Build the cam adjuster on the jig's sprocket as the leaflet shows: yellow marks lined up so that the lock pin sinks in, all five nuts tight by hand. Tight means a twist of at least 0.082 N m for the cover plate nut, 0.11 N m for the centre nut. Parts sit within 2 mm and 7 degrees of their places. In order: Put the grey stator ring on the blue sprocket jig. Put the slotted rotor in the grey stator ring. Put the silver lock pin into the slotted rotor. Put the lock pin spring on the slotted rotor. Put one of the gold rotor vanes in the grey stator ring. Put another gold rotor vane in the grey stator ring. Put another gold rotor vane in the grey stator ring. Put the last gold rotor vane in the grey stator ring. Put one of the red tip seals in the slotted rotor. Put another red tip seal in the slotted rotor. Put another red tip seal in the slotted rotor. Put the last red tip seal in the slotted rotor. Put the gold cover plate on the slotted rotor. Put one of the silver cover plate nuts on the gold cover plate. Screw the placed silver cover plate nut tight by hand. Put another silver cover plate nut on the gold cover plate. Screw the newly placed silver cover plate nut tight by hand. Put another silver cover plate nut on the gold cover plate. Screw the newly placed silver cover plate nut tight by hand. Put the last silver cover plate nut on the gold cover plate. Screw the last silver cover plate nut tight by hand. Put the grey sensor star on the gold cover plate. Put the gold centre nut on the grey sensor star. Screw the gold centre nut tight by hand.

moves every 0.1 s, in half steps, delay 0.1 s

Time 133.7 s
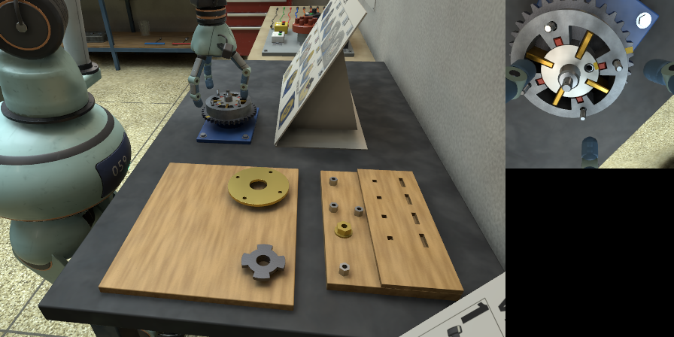C534 R480575444500600500401500512103t500440647i552530646m449530647e435440424

R500502498
R499502496
hold
hold
R500498502
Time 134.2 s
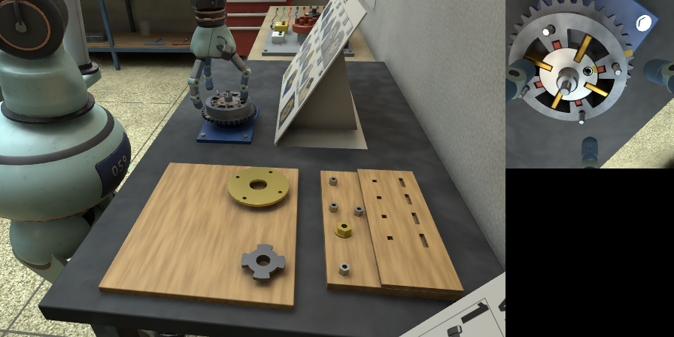C534 R480575444501600501401501511104t500440646i552530646m449530647e435440424

R500494502t500501500
R500484502
R500478502
R500484500
R500494500t500499500
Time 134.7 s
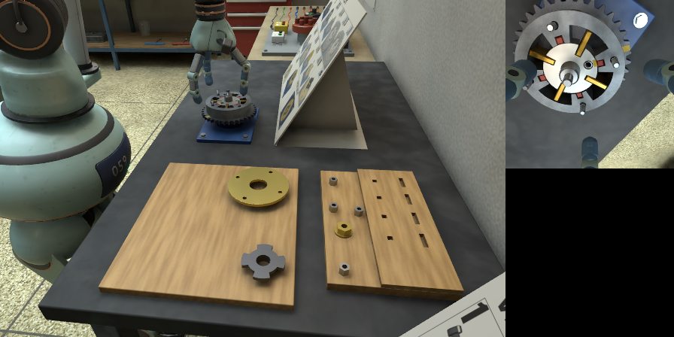C534 R480572444500600501401500512103t500441646i552530646m449530647e433439423

hold
hold
R500516500
R500528500
R500522500
R500508498
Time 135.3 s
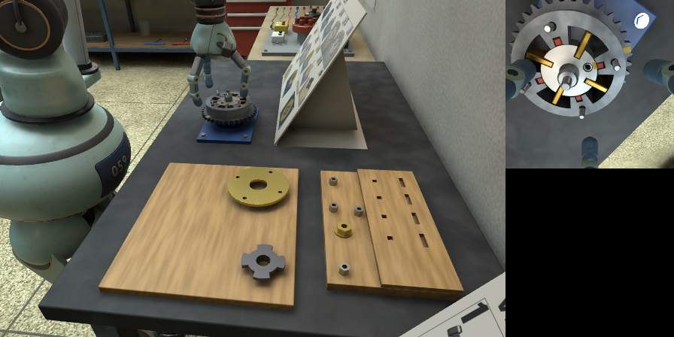C534 R480575444500600500401500512104t500440646i552530646m449530647e435440424

R499504496
hold
hold
R500502498
R500500500t500500501
R500496502
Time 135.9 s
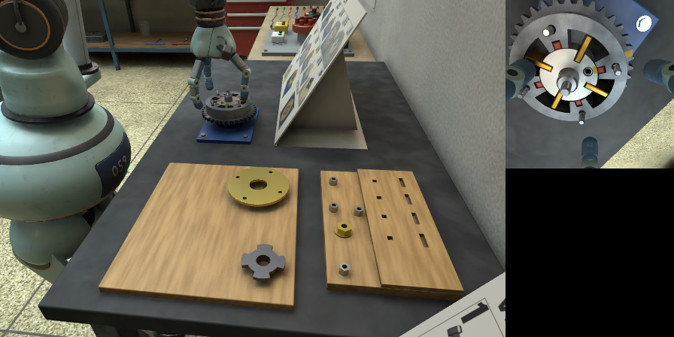C534 R480575443501600501401501511104t500440646i552530646m449530647e435440424

R500484502
R500476502
R500482502
R500494502t500500499
hold
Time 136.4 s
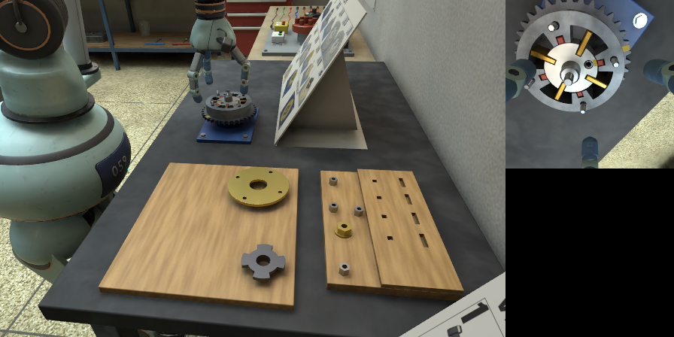C534 R480572444501600501401500512104t500440647i552530646m449530647e432439423

hold
R498516500
R498530500
R500522498
R501506496
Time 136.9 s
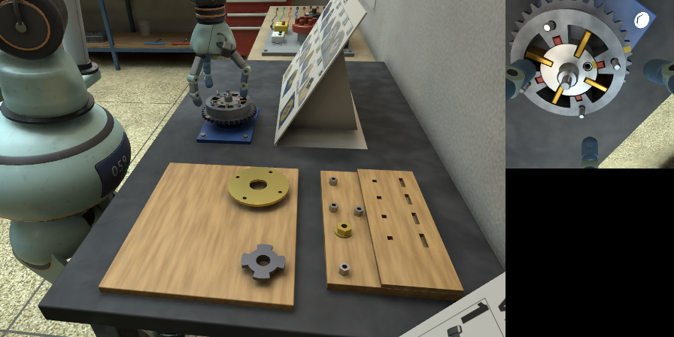C534 R480575444500600500401500512104t500440646i552530646m449530647e435440424

R501500496
R499500496
hold
hold
hold
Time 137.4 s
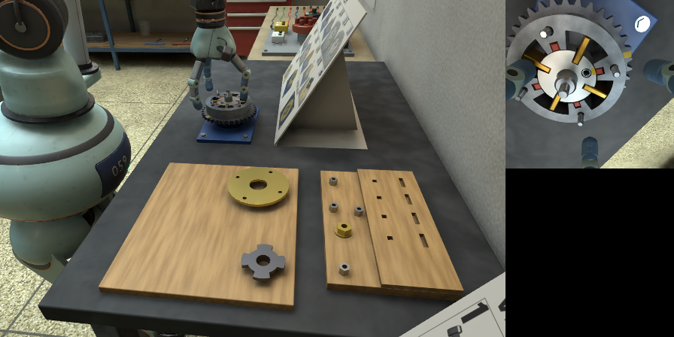C534 R480576443500600501401500512103t500440646i552530646m449530647e436441424

hold
R500498500
R502496500
R500494502
R500492502
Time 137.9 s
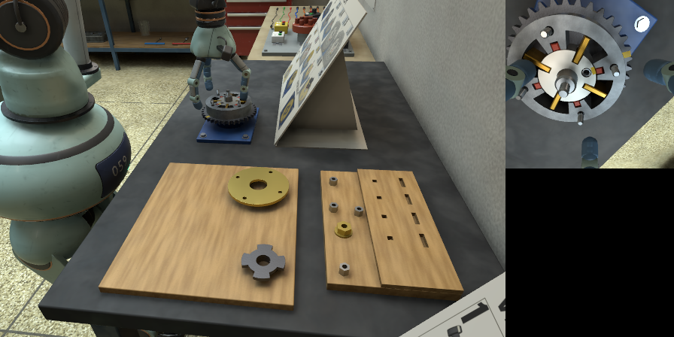C534 R480575443500600500401500512103t500440646i552530646m449530647e435440424

R500488500
R500486500
R500486500
R500490500
hold
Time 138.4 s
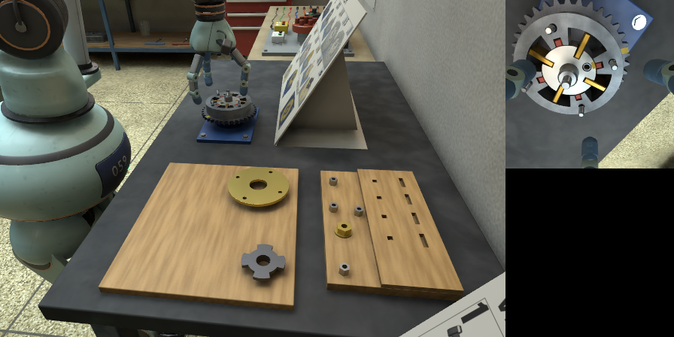C534 R480572443500600501401500512103t500440646i552530646m449530647e432439423

hold
hold
R500506490
R497512480
R497518478
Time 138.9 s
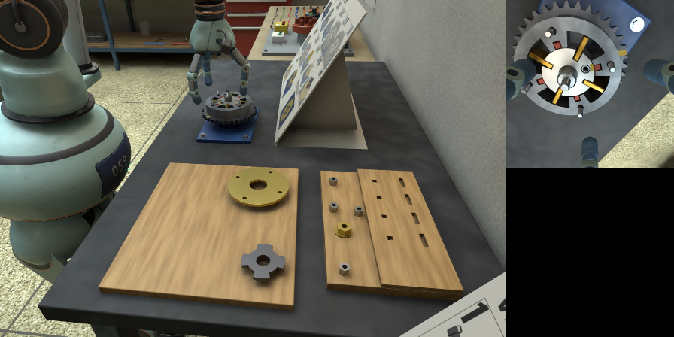C534 R480573442500600500401500512103t500440646i552530646m449530647e432439423

R498520484
R499514494
R500504502
R501500504
R501500504
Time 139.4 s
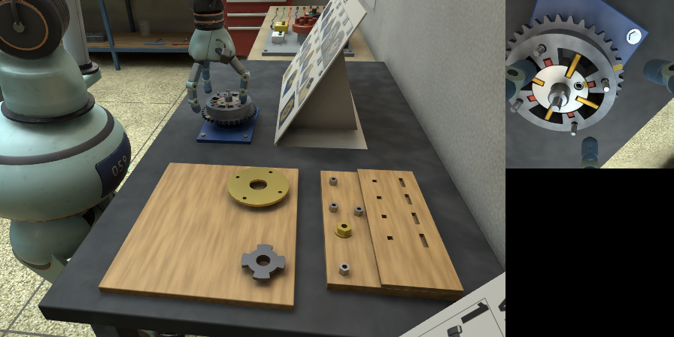C534 R479576440500600500401500512103t500440646i552530646m449530647e435440423

hold
hold
R500494500
R500488498
R500482498
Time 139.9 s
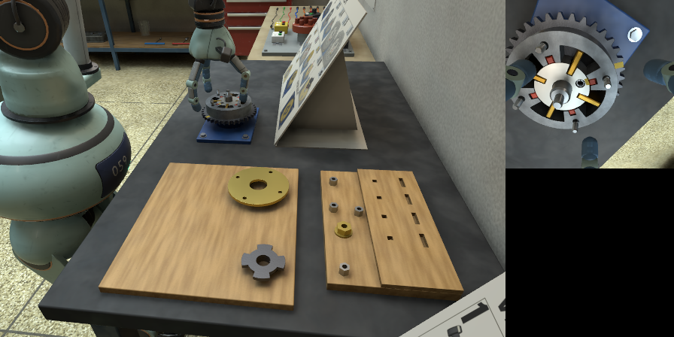C534 R479575440500600500401500512103t500440646i552530646m449530647e434440423

R500480500
R500486500
hold
hold
hold
R505480486500506500500t500495500i504503500m495503499
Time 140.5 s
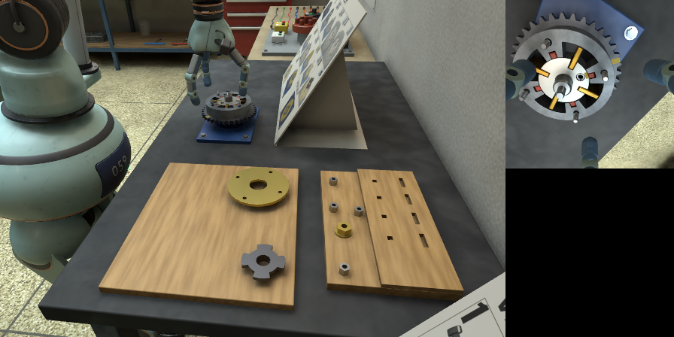C534 R479572440500600500401500512103t500440646i552530646m449530647e431439422

R511462469500514500500
R520472436500528500500m496502500
R532492408498542500500
R537510395498548500500i501500500
R538516390498550500500
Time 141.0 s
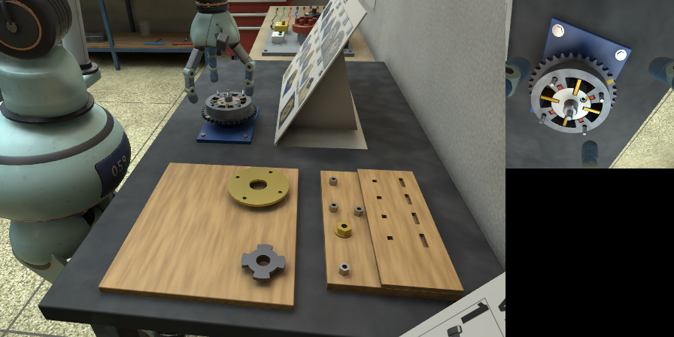C534 R484566427500600501405500531113t500435646i556533647m444532646e428438418

R538518388498550500500
R539520386498550500500
R539522386498550500500
R538520388498550500500
R538522388498550499500
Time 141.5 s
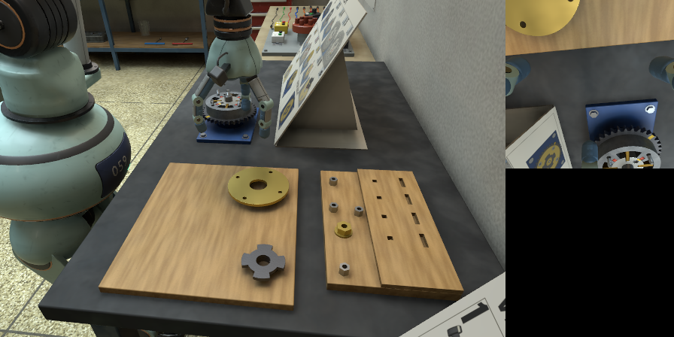C534 R494571397500600501429499570114t500435646i556532647m444532647e440442410

R535526395498548499500
R526538420498536500500
R517546451498522500500
R509534477498510499500
R503516493498504499500
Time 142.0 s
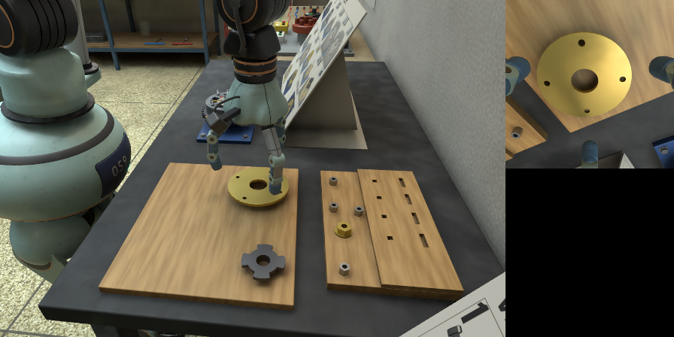C534 R502580373500600501459499591114t500435646i556532647m444532647e452451399

R498506500
hold
hold
R500512502
R500524502
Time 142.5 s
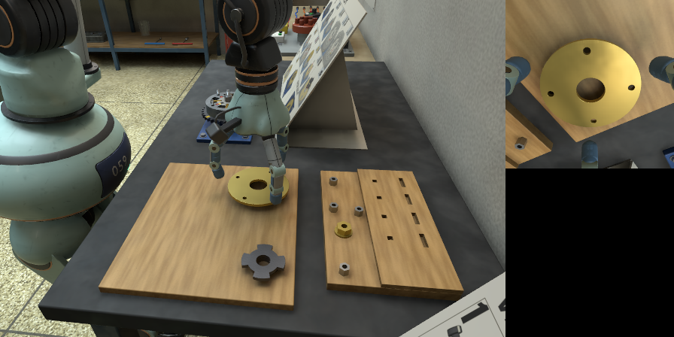C534 R502582373500600500460500592114t500435646i556532647m444532647e453452398

R500528502
R500524500t500506500i496498500m504498500
R500514500
Ri496498500m504498500
Ri496497500m504498500
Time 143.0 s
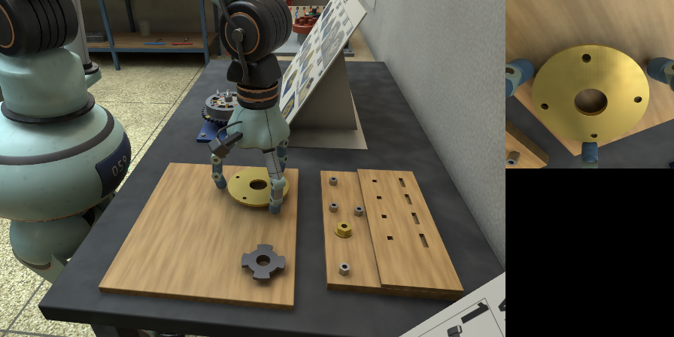C534 R503587373500600500460500592106t500440646i553531647m447531647e457455397

Ri496497500m504497500
Rt500501500i496497500m504497500
Rt500503500i500501500m500499500
Rt500501500i497499500m503499500
Rt500505500i491495500m509496500
Rt500510501i484491500m515492500
R500496500t500511500i484490499m516491499
R499480504500498500500t500511500
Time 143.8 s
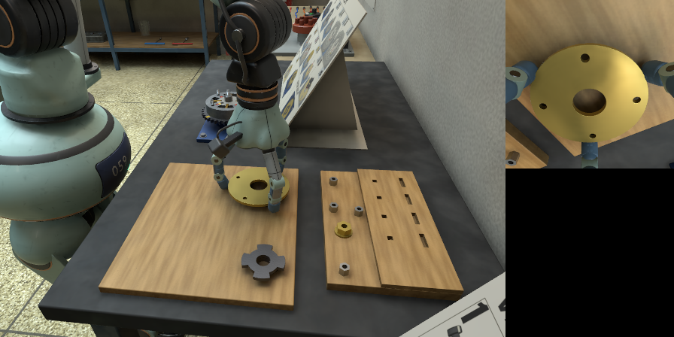C534 R503587373500600500460500592098t500442647i550528647m451528647e457455397

R495460515500492500500
R489450548500474500500
R482450580500458500500i485492499
R475456604500446500500
R472460616502440500500
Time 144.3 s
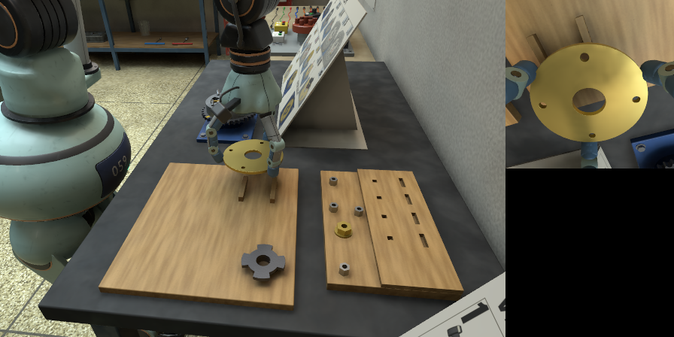C534 R500577385501600500441501581098t500442647i550528646m451528647e449448404

R471464620502438500500
R473466619502438501500
R473466619502438501500
R473466619502438500500
R471472622502436500500
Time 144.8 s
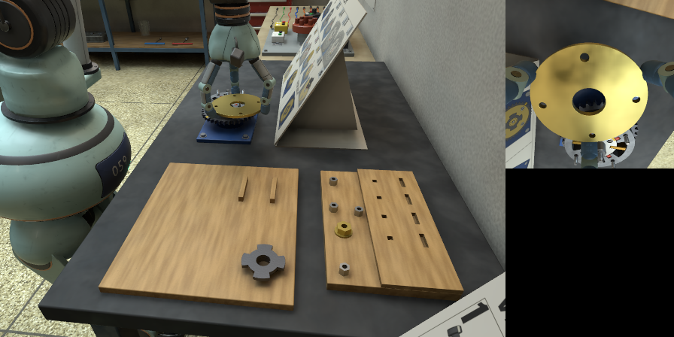C534 R492568418501600500406501535098t500442647i550528646m451528647e435440416

R474486615502440501500
R479516587502454501500
R488540554502472501500
R495536524502488500500
R497520507
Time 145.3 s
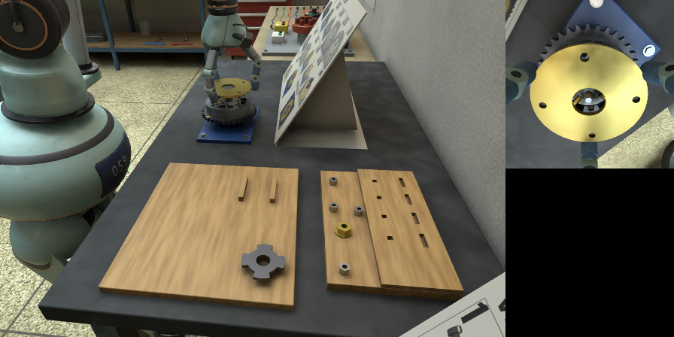C534 R486571440500600500400500494098t500442647i550528646m451528647e434440422

R498506500
hold
hold
R500500500
R498504500500498500500
R498508500
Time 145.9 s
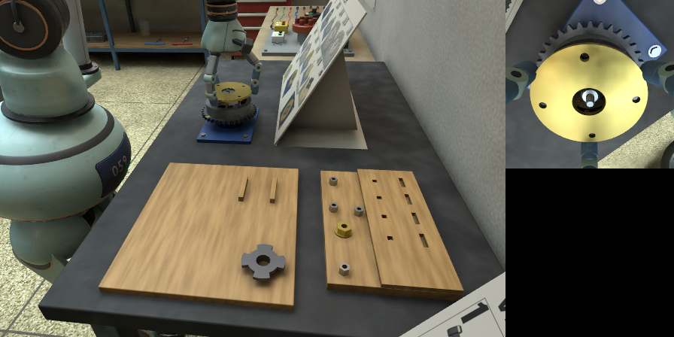C534 R486572441501600501400501494098t500442647i550528646m451528647e436441423

R500508500
R500514500
R500520500
R500514500
hold
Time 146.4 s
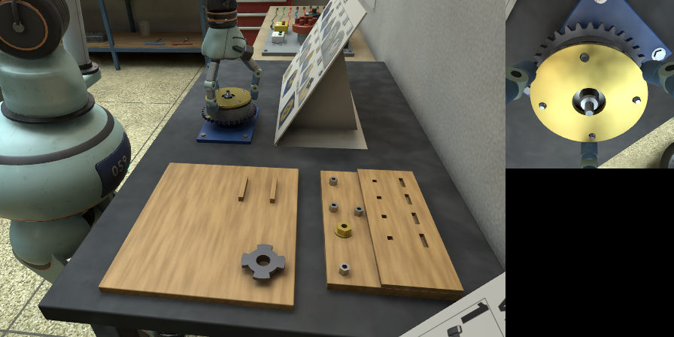C534 R486576441501600500400501493098t500442647i550528646m451528647e439442424

R500498500500500498500
hold
hold
R500502500t500508500i489493500m511494500
Rt500503500i496498500m504498500
